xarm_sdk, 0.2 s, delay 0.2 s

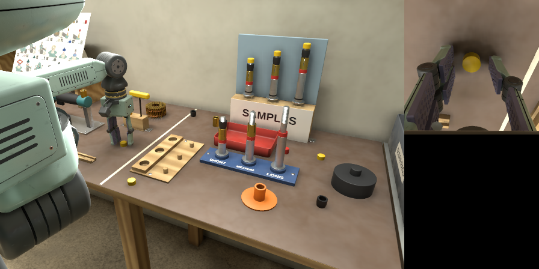R 692 276 786, 0 0 -100, 18 -98 0, 42. Base. Camera 66 -329 1236, 79 39 -47, 44 -90 -1
arm.set_servo_cartesian([691.8, 276.3, 785.8, 179.9, 0.1, 10.5])
arm.set_gripper_position(295)
base.move(0.0, 0.0, 0.0)

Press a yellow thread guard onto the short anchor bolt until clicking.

arm.set_servo_cartesian([691.3, 276.5, 781.9, 180.0, 0.1, 10.5])
arm.set_gripper_position(12)
base.move(-0.1, 0.0, 0.0)
